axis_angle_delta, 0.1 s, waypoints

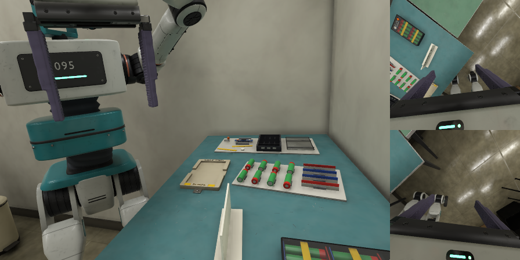R 373 -308 297, 0 0 -100, 0 -100 0, 128. L 504 70 301, 0 0 -100, 0 -100 0, 128. Base. Camera 872 43 329, -88 41 -23, 44 89 -10

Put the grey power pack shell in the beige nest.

right position: 0.0 0.0 0.0; rotation: 0.29 -0.95 -0.06 0.1
left position: 0.0 0.1 0.0; rotation: 0.70 0.69 -0.20 0.1
base: 1.9 0.2 7.0
